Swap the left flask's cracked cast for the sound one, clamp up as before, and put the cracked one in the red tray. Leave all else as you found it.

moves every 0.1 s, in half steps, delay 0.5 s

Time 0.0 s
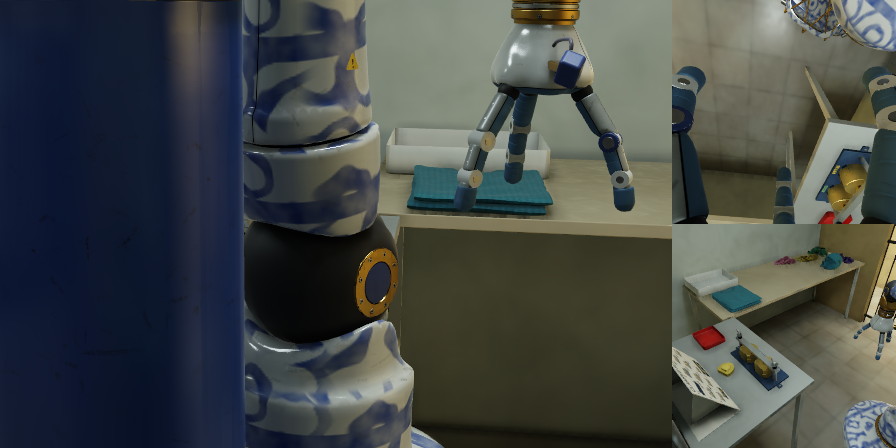C513 R546537468500600500412500547142t500418647i571541647m429541647e494457409

hold
R500500500500522500500
R500500500500556500500
R500500500500578500500
R500500500500584500500
R500500500500584500500
R500500500500586500500
R500500500500586500500
R500498500500586500500
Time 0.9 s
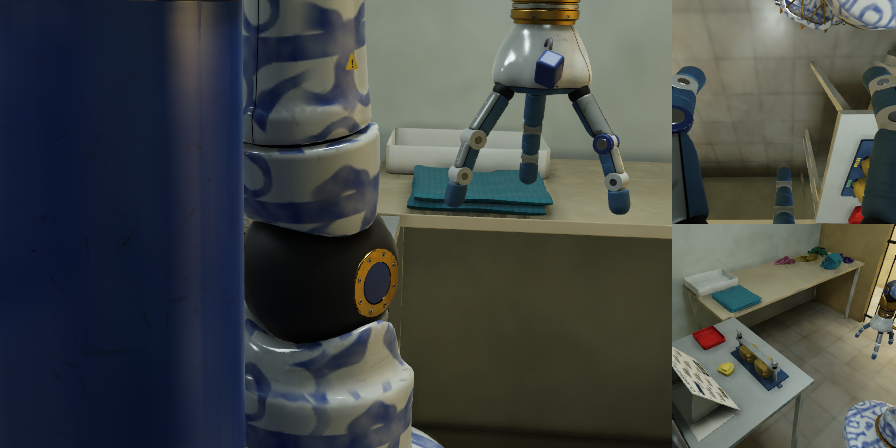C513 R546537468500600500432500574142t500418647i571541647m429541647e493457409

R500498500500586500500
R500500500500584500500
R500500500500562500500
R500500500500530500500
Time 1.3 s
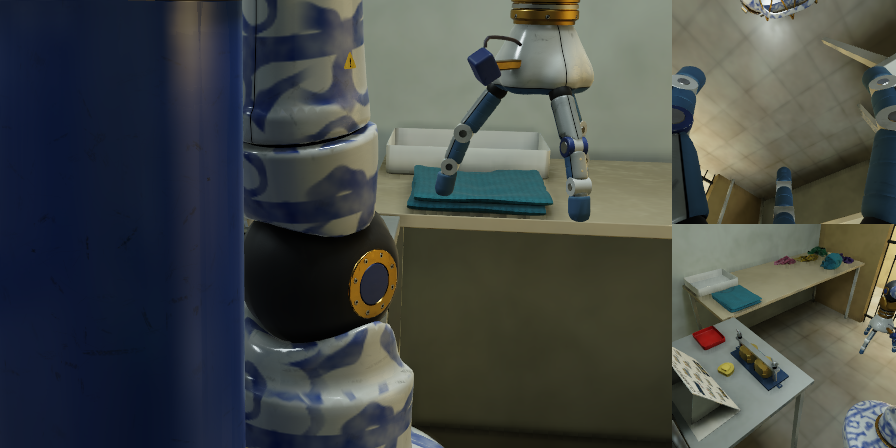C513 R545537468500600500481500598142t500418647i571541647m429541647e493457409

hold
hold
hold
B501498503
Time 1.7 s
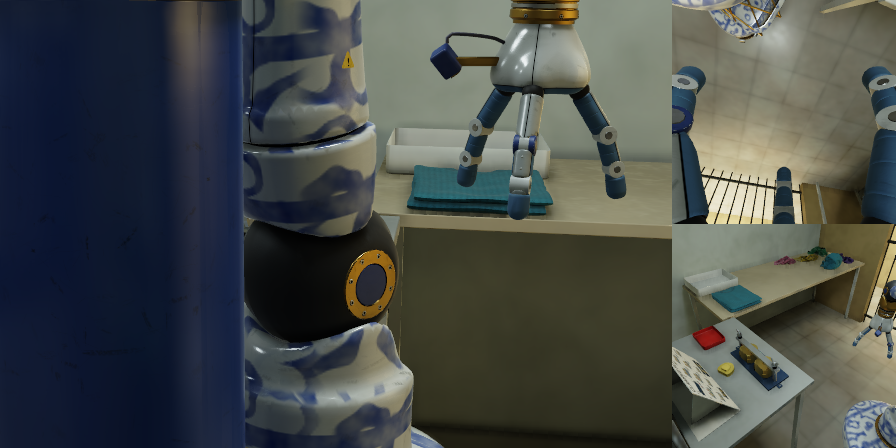C513 R545537468500600500544500590142t500418647i571541647m429541647e492457410

B504494508
B507490515
B509486520
B512483526
B515479531
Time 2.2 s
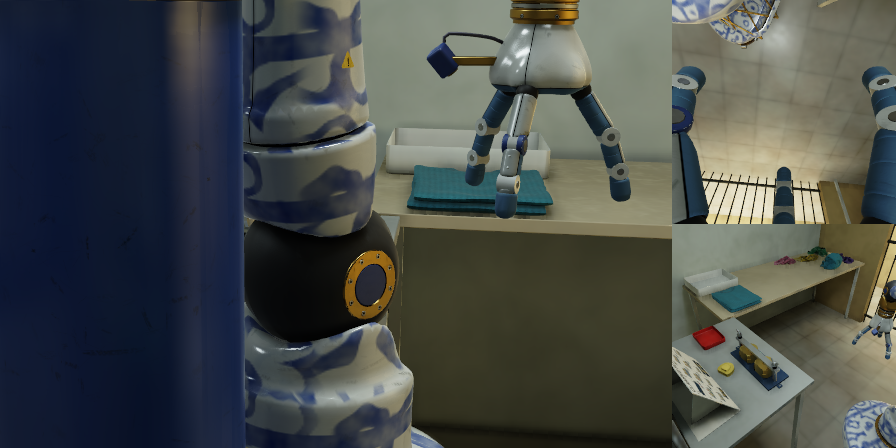C513 R545537468500600500547500588142t500418647i571541647m429541647e492457410

B517475537
B520472542
B523468548
B525465553
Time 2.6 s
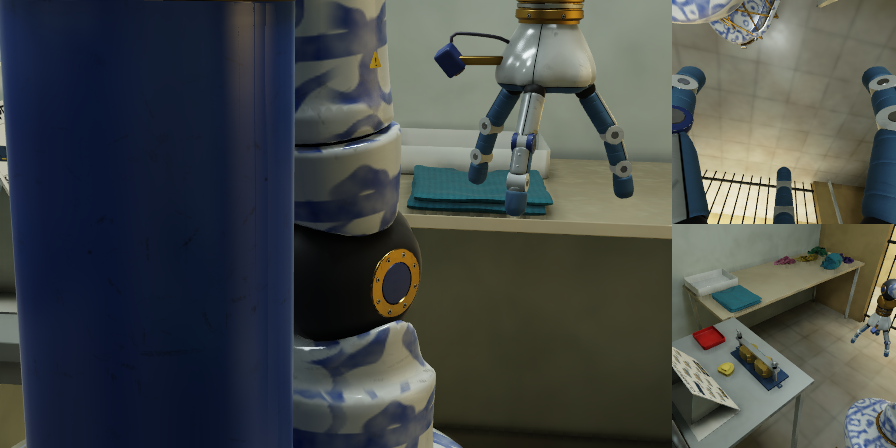C513 R548537471500600500542500591142t500418647i571541647m429541647e496457410

B527462557
B529460561
B532457566
R502500501 B534454570
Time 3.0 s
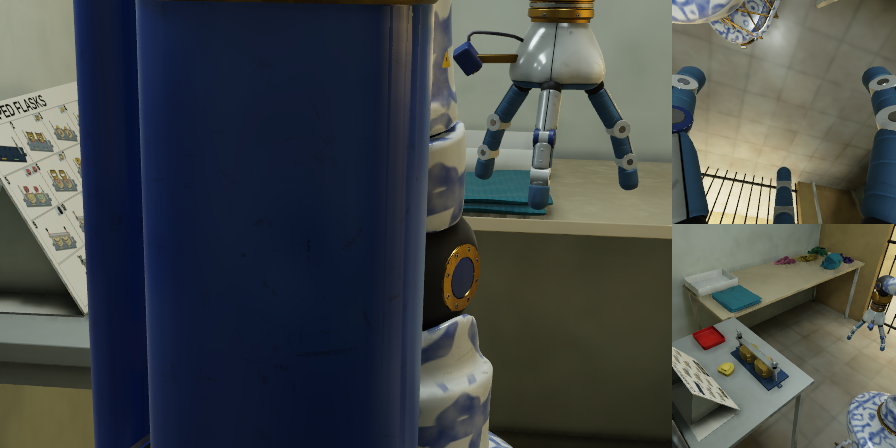C513 R553537481500600500530500595142t500418647i571541647m429541647e511457414

B536452573
B538450576
B539448579
B540447582
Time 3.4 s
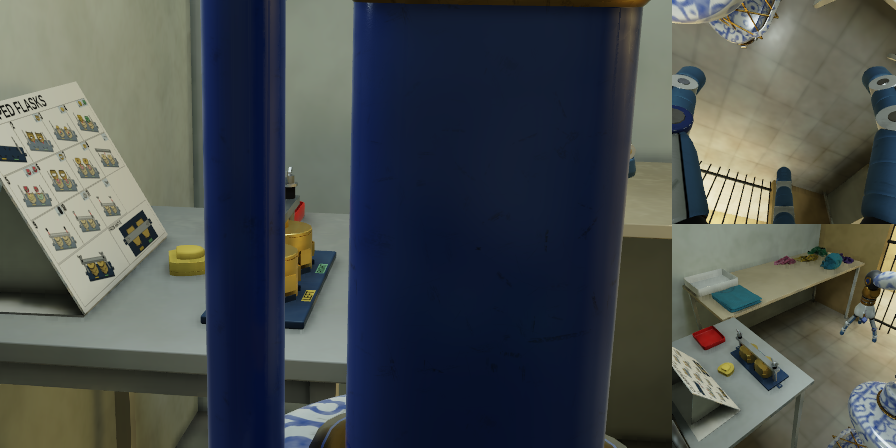C513 R558537495500600500513500599142t500418647i571541647m429541647e529457421

B541446584
B543444586
B543443587
B544443588
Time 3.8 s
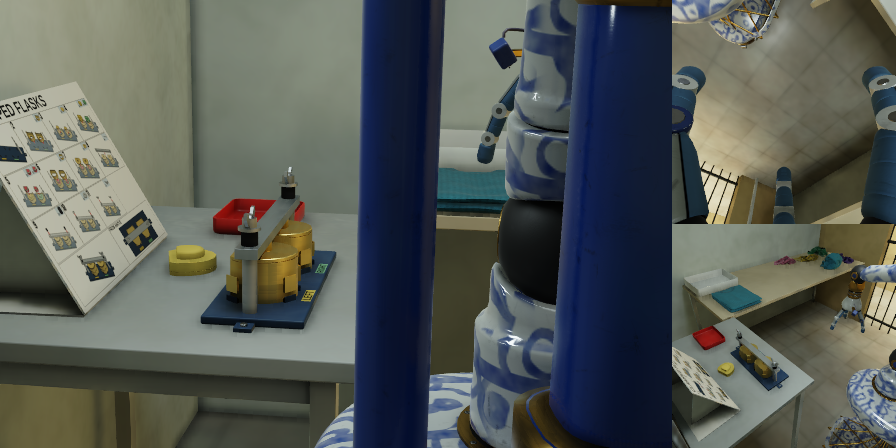C513 R561537513500600500490500600142t500418647i571541647m429541647e548457435

B544443588
B544443588
B544443588
B544443588
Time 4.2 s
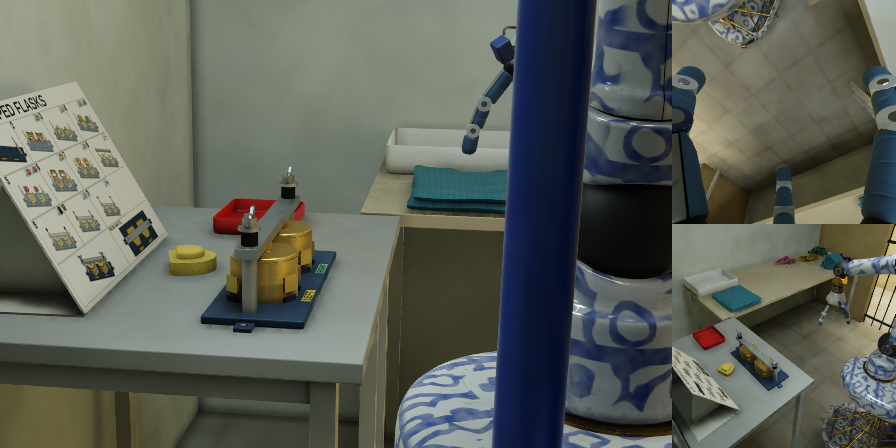C513 R559537531500600500469500595142t500418647i571541647m429541647e562457449

B544443588
B542445585
B541446584
B540447582
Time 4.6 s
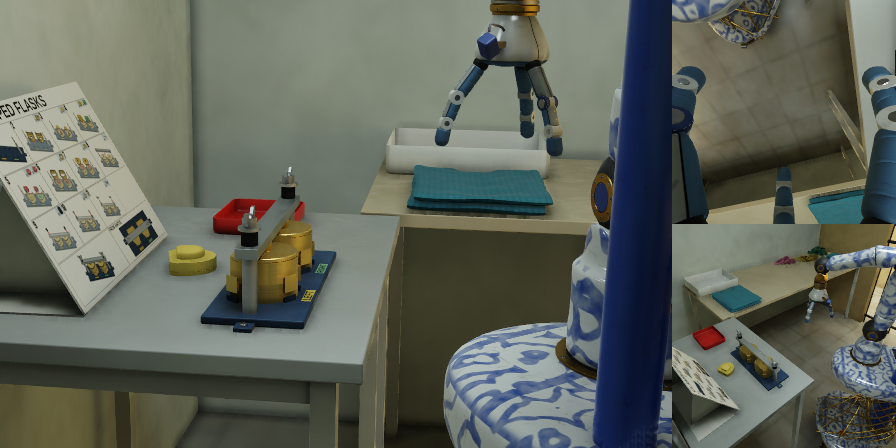C513 R553537551500600500446500584142t500418647i571541647m429541647e577457473

B540447580
B538450576
B536452573
B534454570
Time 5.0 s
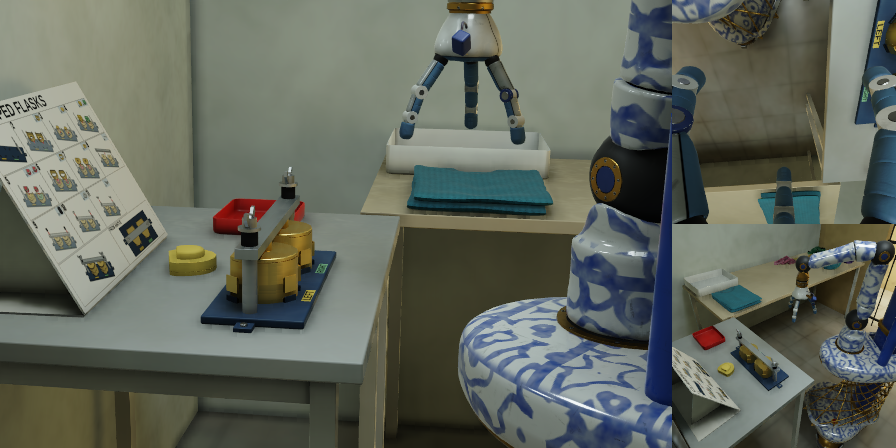C513 R542537569500600500426500567142t500418647i571541647m429541647e584457499

B532456566
B530460561
B528462558
B525465554
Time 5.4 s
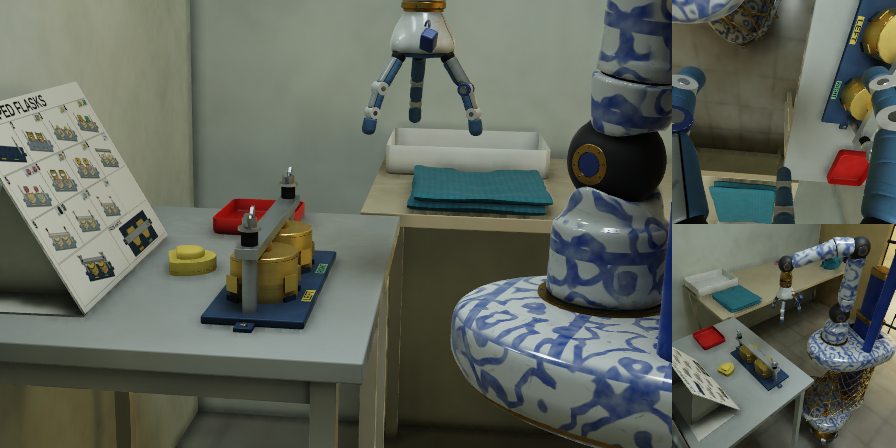C513 R528537582500600500413500549142t500418647i571541647m429541647e585457524

B522468548
B520472542
B518475537
B515478532
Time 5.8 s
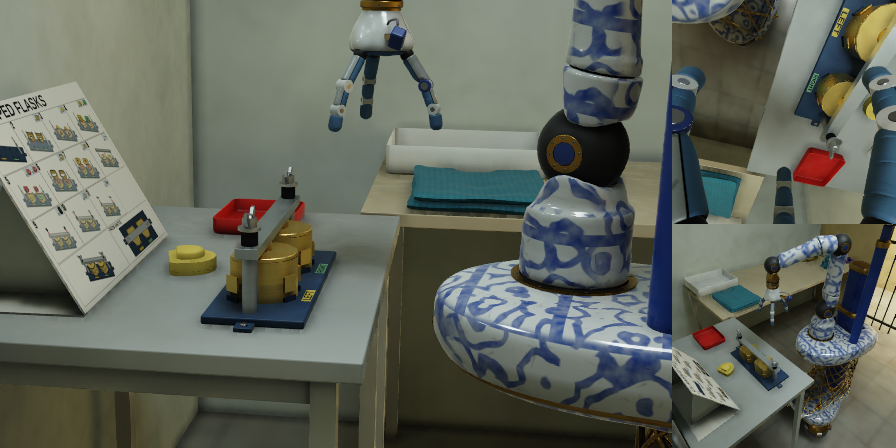C513 R514537590500600500405500531142t500418647i571541647m429541647e582457545

B512482527
B510486521
B507490515
B504494509
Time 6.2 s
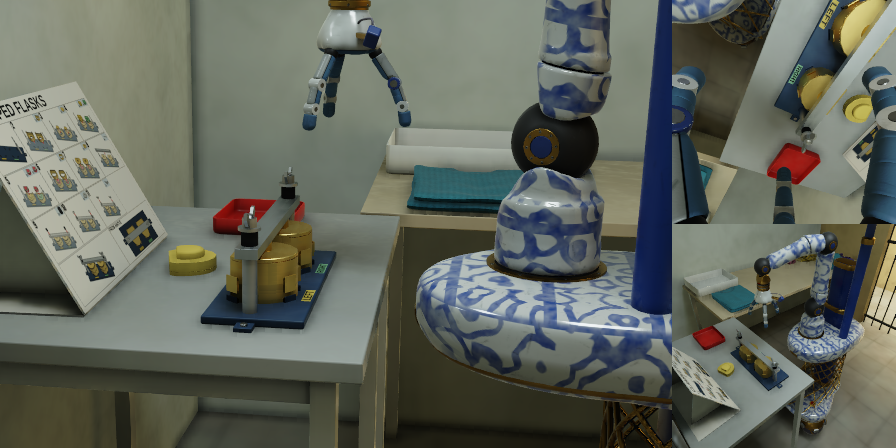C513 R504537594500600500402500518142t500418647i571541647m429541647e576457560

hold
hold
hold
hold
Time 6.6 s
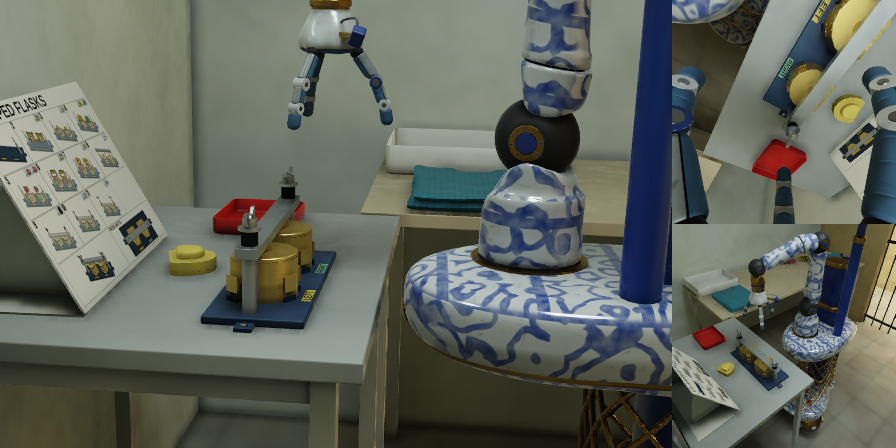C513 R498537596500600500401500510142t500418647i571541647m429541647e573457567

R483490475t500503500i497499500m503499500
R463480446500502500500t500509500i493496500m507496500
R450474425t500508501i496498501m504498501
R445472415500504500500t500511503i485491504m515491504
R441470410t500500499i498499499m502499499
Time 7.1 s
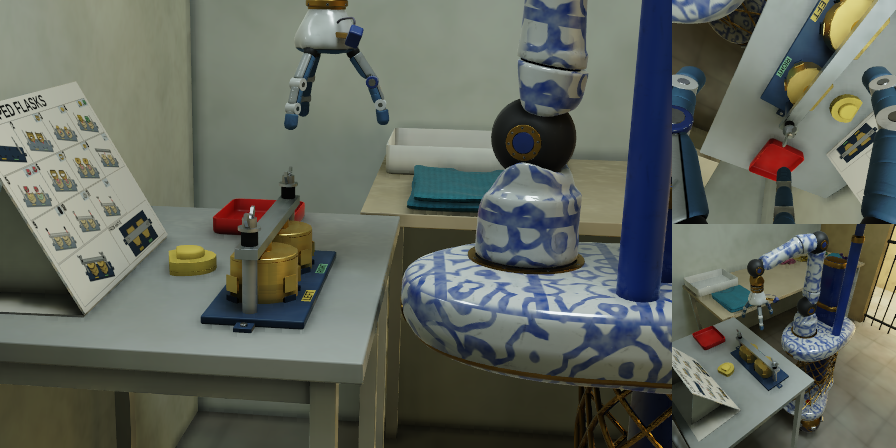C513 R497537596500600500400500509142t500418647i571541647m429541647e572457569

R440468409499502502500t500499498i500500498m500500498
R441468410497502501500t500498498i503501497m497501497
R441470410497504501500t500502500i497498500m503498500
R441470410t500516502i479488502m521488502
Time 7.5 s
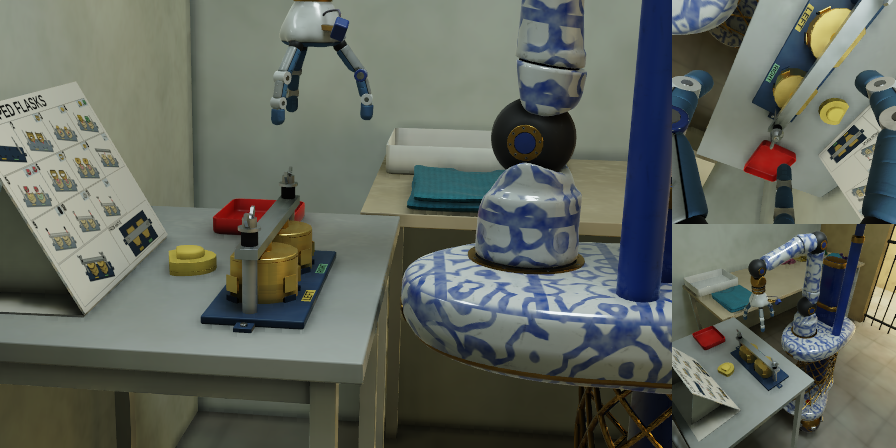C513 R491533586500600501401500510134t500426647i565538647m435538647e569456569

R443470414499502502500t500501500i501500500m500501500
R454476428499502502500t500497499i505503499m495503499
R465484447499502502500
R482492472
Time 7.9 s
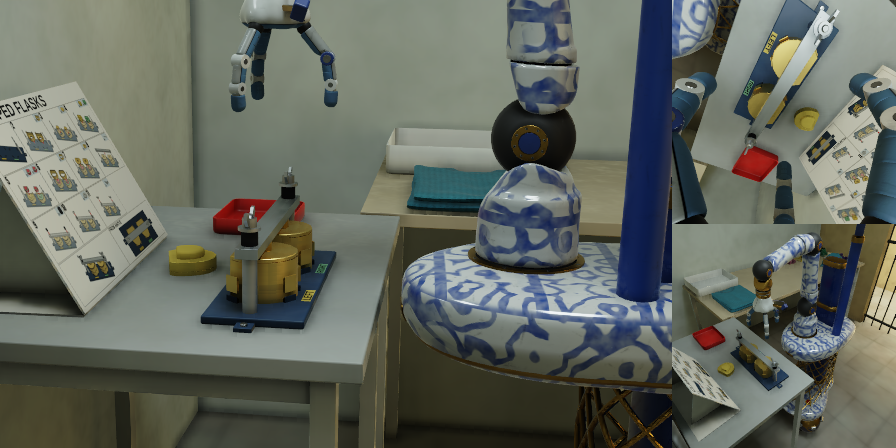C513 R479526567501600501401500513127t500427646i562536647m438536647e560457571

R494498491
hold
hold
hold
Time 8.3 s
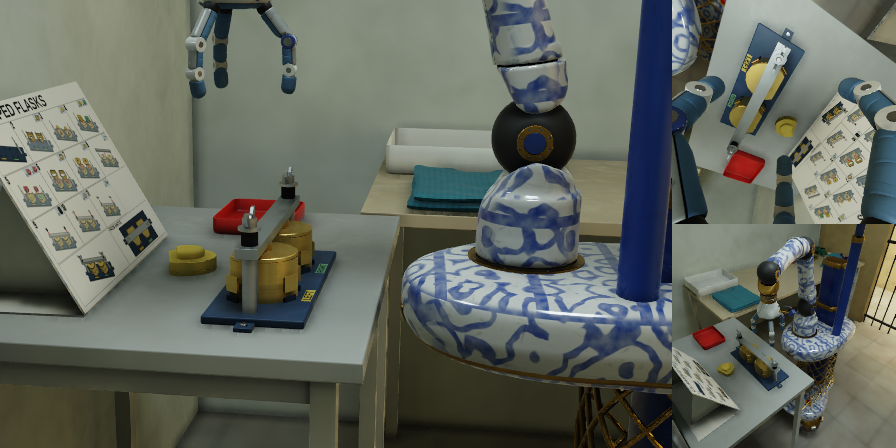C513 R468520549501600501401500515116t500432647i557533648m444533648e546459571

R500508500e499508502
R500522500e499522502
R500536500e499536502
R500548500e500542500
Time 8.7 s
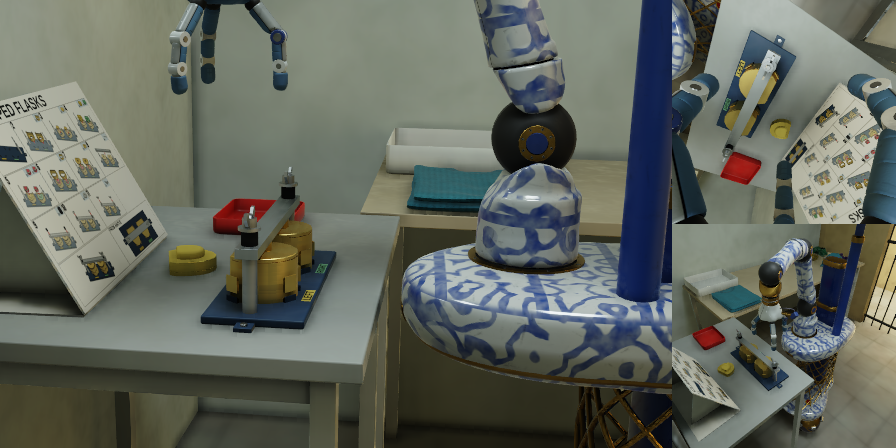C513 R466519546500600500401500515124t500429646i560535647m440535647e543460571

R500552500e500544500
R500548500e500542500
R499542502e500542500
R499540502e500542500
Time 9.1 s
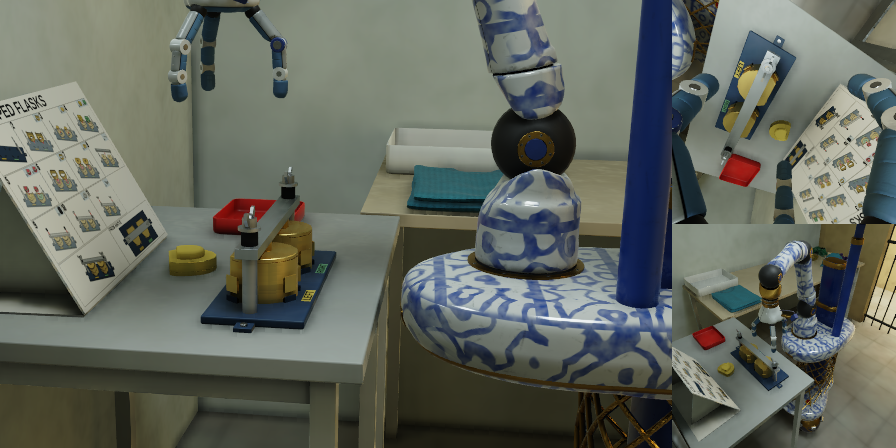C513 R466523545500600500401500515124t500429646i560535647m440535647e543462571

R500542500e500542500
R500542500e500542500
R500538500e500542500
R502536501e500542500
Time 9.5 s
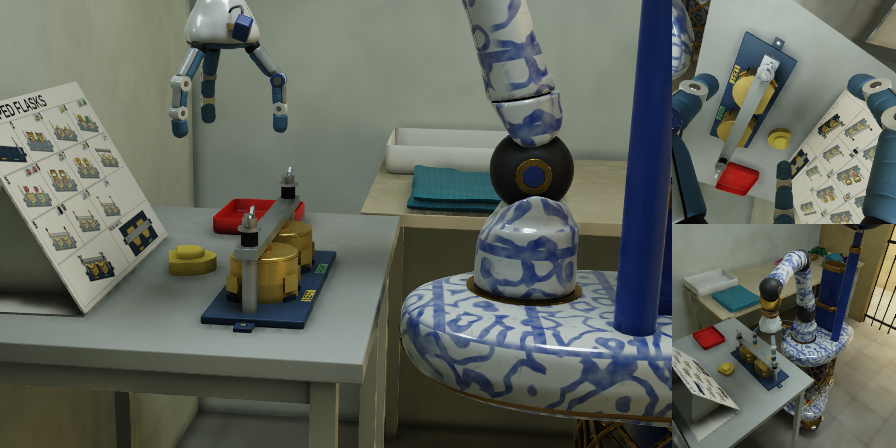C513 R466534546500600500401500515124t500429646i560535647m440535647e543473571

R502528501e500542500
R500514500e500526500
hold
hold
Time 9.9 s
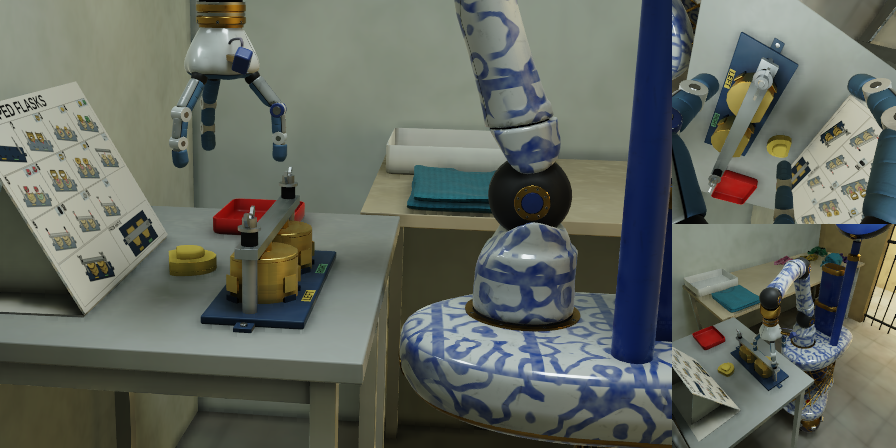C513 R466542546500600500401500515124t500429646i560535647m440535647e543480571

hold
hold
R483510501
R462520504
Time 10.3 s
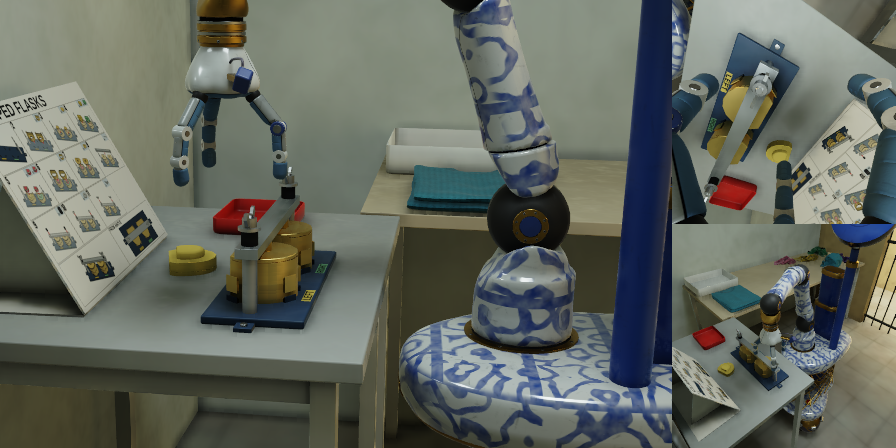C513 R466547546500600500401500515124t500429646i560535647m440535647e543488571

R440530504500498500500
R435534506500496500500
R446542503
R466548502499498502500
R486544500
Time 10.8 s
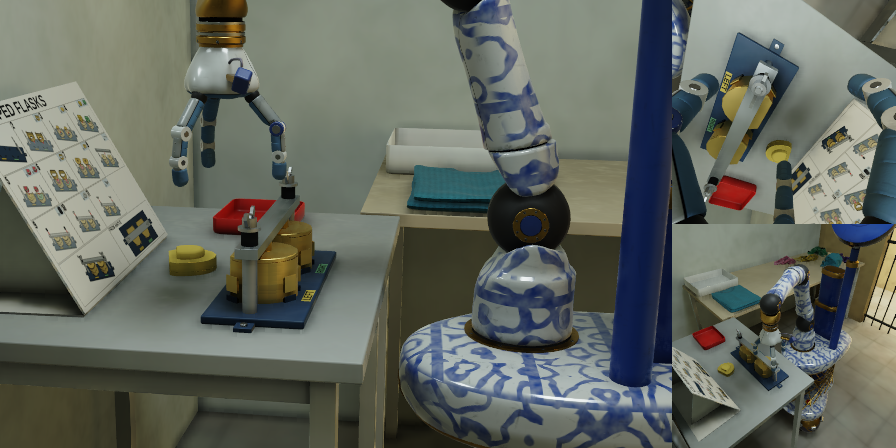C513 R465547546500600500401500515124t500429646i560535647m440535647e541488571

R498536499
R516520489
R532506483
R543498489
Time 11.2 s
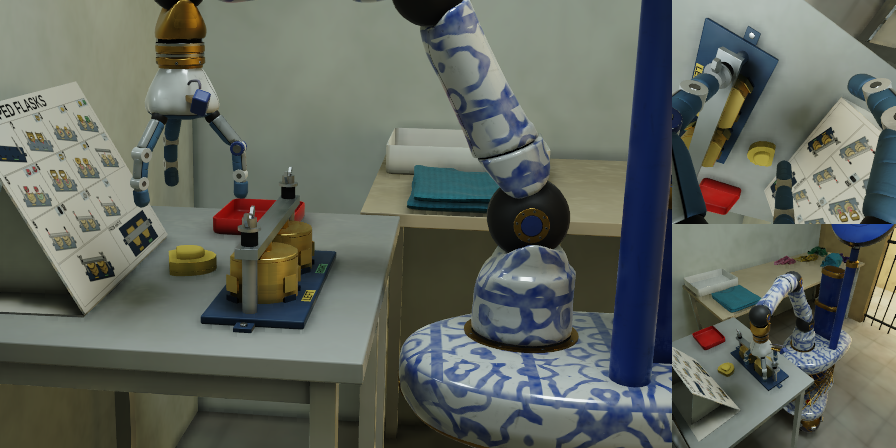C513 R453555546501600500401501513124t500429646i560535647m440535647e529493572

R544498505
R537498524
R523498538t500496500
R502498544t500495500
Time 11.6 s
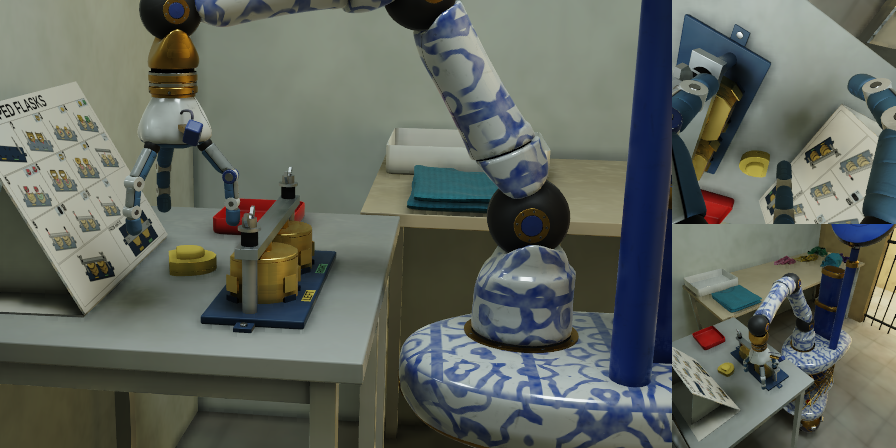C513 R453562545500600500401500513124t500429646i560535647m440535647e530493572

R485500545
R467500533t500499500
R456500517t500502500
R457500494
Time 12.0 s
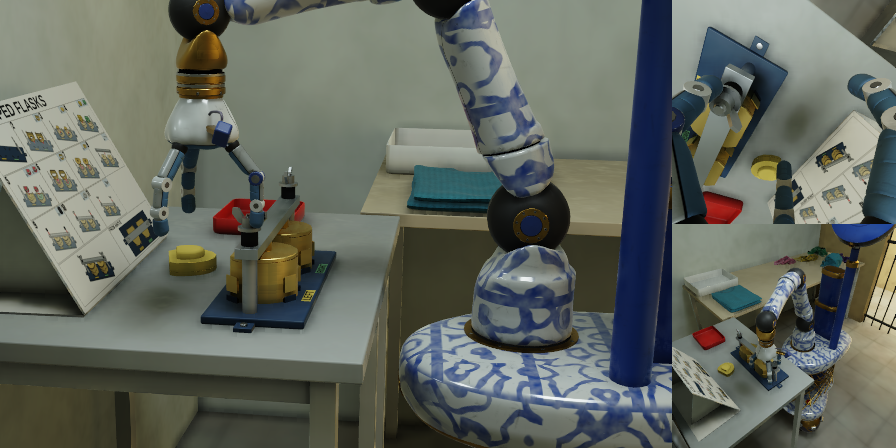C513 R460562546500600500401500513122t500432647i560535647m440535647e536490572

R463500476t500505500
R477500462t500506501
R494500454t500506501
R516500456
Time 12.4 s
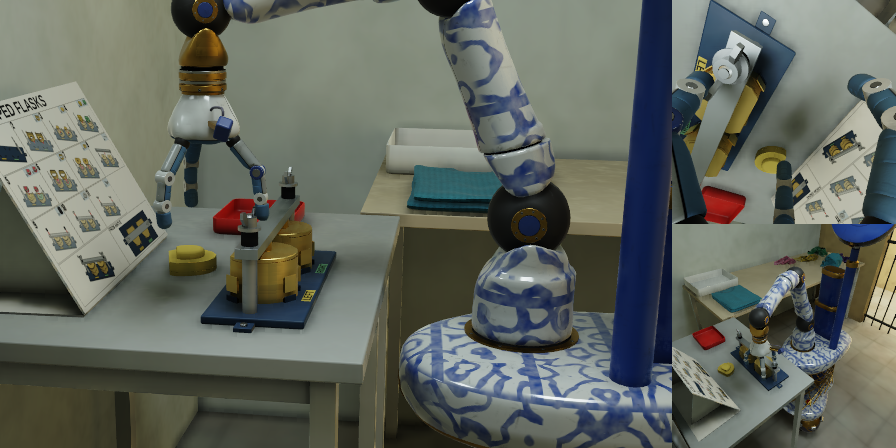C513 R458562554500600499401500513127t500425646i560535647m440535647e536490574

R532500468t500501500
R542498486
R544498505t500498499
R537498524t500496499
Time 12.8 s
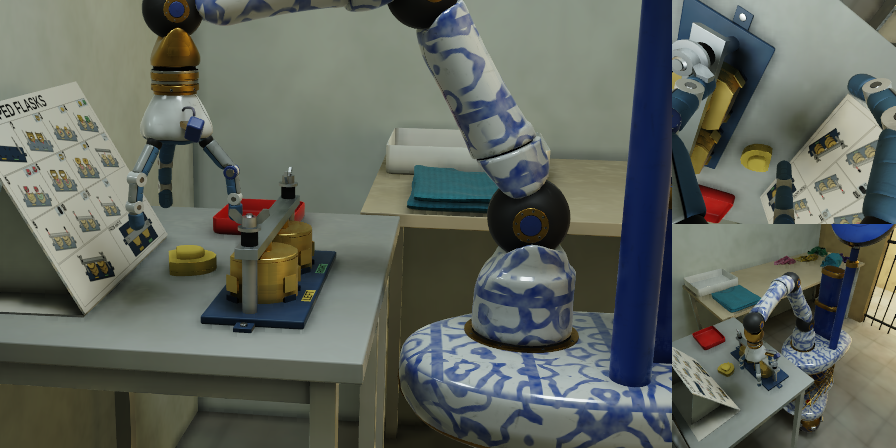C513 R450562551500600500401501513125t500428646i560535647m440535647e528494573

R526498538t500494499
R504498545t500494499
R488498545t500495499
R468500534
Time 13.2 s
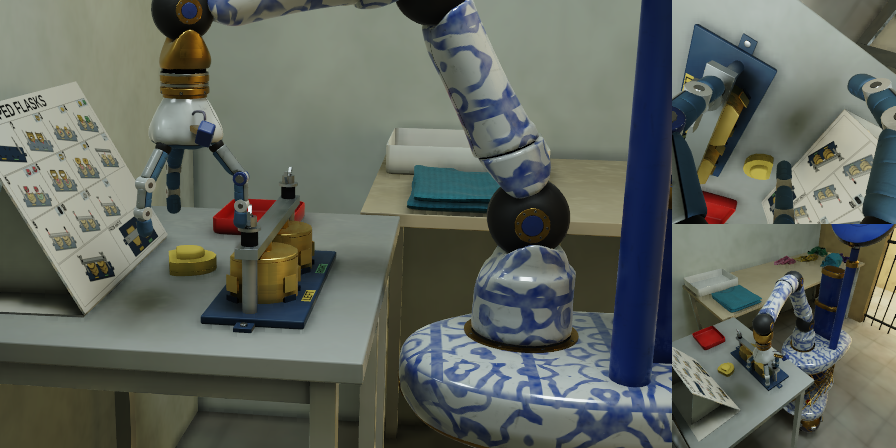C513 R456562544500600500401500513121t500434647i560535647m440535647e532492571

R458500518
R454500497t500503501
R462500478t500505502
R476500463t500507502
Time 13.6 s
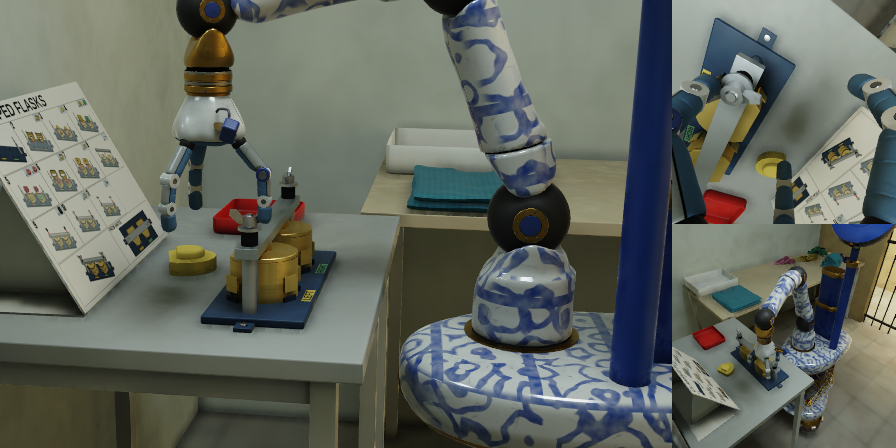C513 R461562550500600499401500513124t500429646i560535647m440535647e538489573

R492500457t500507502
R514500456t500505501
R530500464
R541498484t500499500
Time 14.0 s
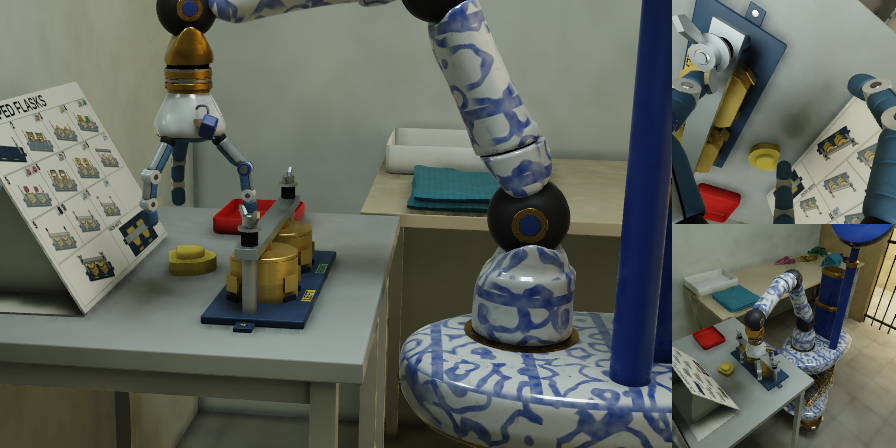C513 R453562554500600500401500513128t500424645i560535647m440535647e531492574

R544498502
R538498522t500496499
R527498536t500494499
R510498544
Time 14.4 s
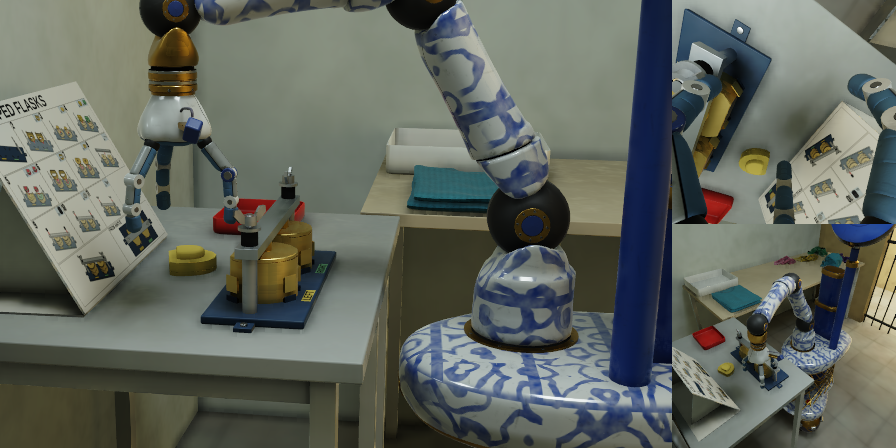C513 R451562546500600500401500513122t500432647i560535647m440535647e528494572

R490498546t500495499
R470500536t500498499
R458500521
R456500498
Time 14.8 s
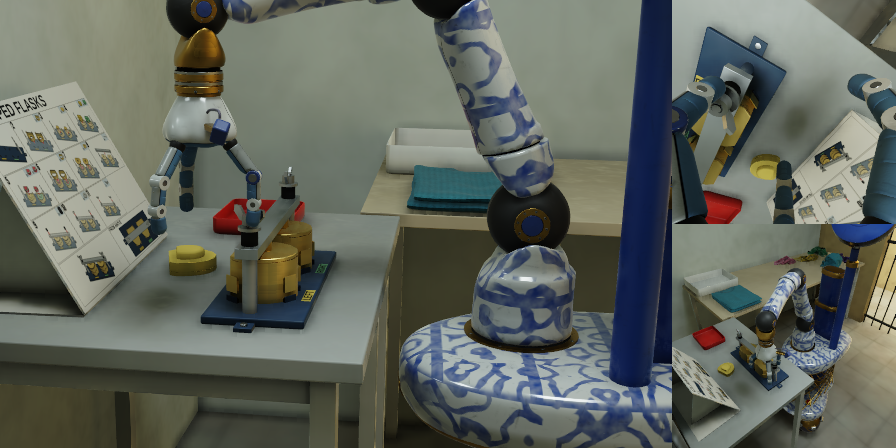C513 R460562546500600500401500513121t500434648i560535647m440535647e536490571

R461500480t500504501
R473500464t500506501
R489500455t500507501
R511498457t500505501
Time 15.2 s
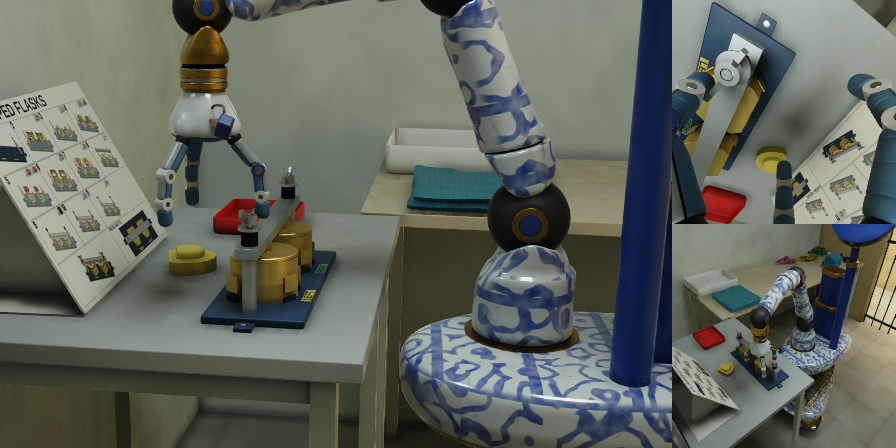C513 R458561554500600499401500513127t500425646i560535647m440535647e536490573

R530500464
R540498483
R543498499t500498500
R540498519t500497500
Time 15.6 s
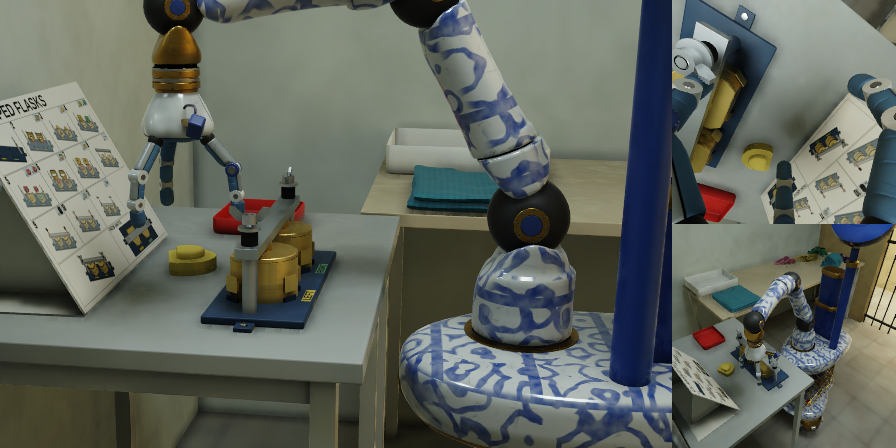C513 R450561550500600500401501513125t500428646i560535647m440535647e528494572

R531498534t500495500
R511498545t500495499
R491500547t500495499
R472500537
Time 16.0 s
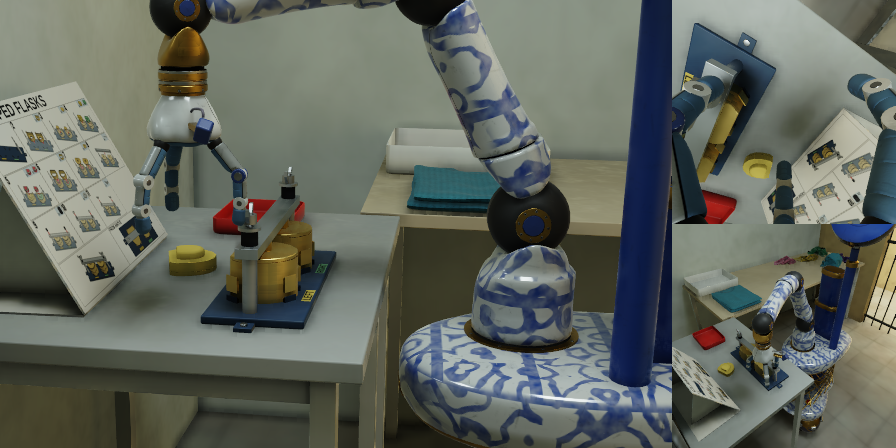C513 R455561544500600500401500513121t500434647i560535647m440535647e532492571

R460500522
R456500502
R459500483t500504501e456522505
R470500464t500506501e465518499
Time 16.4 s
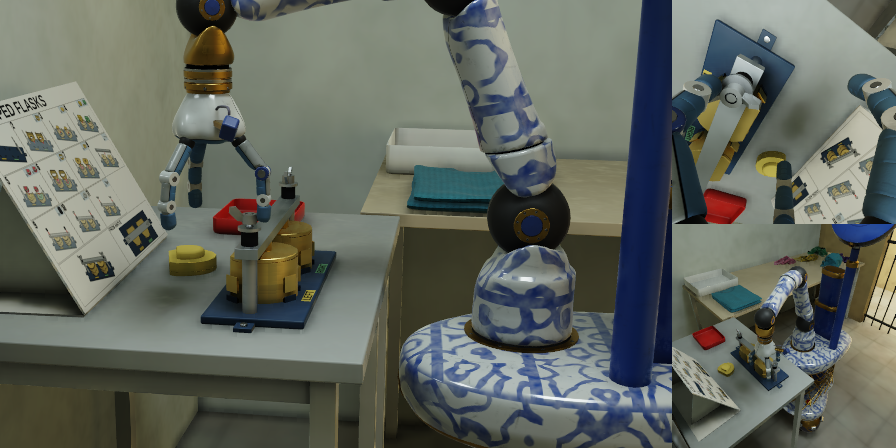C513 R461561550500600499401500513124t500430647i560535647m440535647e539489572

R488500456t500506501
R509498456t500505501
R526498462t500502500
R539498480
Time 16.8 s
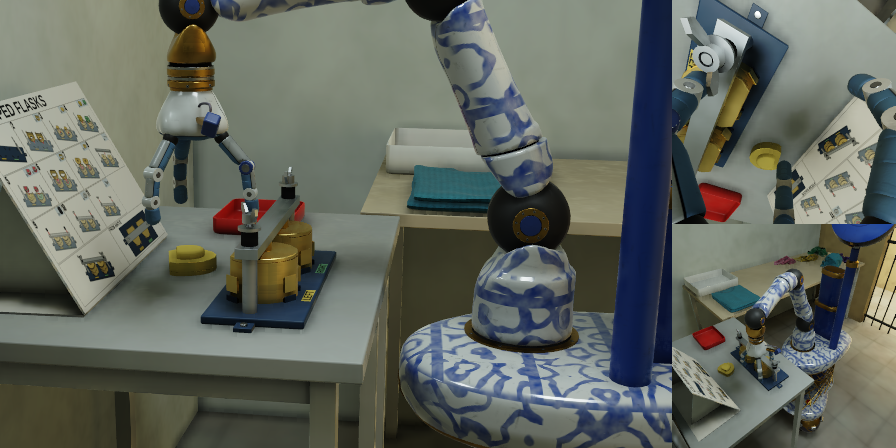C513 R454561554500600499401500513127t500424646i560535647m440535647e532492573

R545498496
R541500517t500497500
R531500529t500497500
R524498525
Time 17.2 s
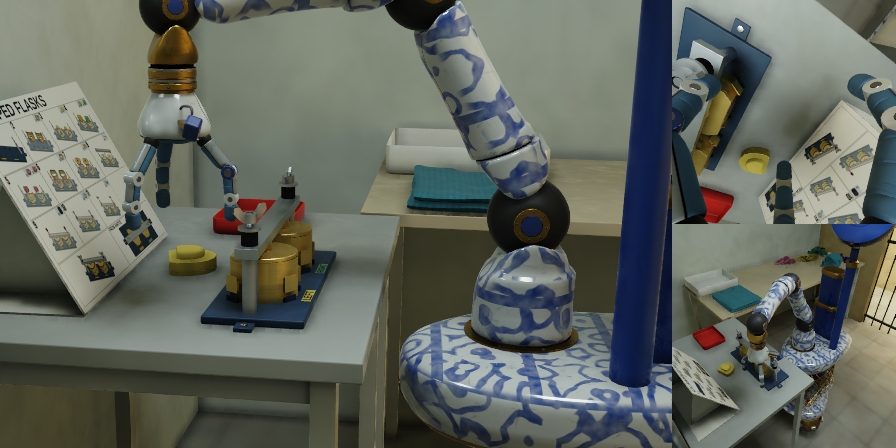C513 R451561547500600500401500513122t500432647i560535647m440535647e528494572

R521498511
R513500501
hold
hold
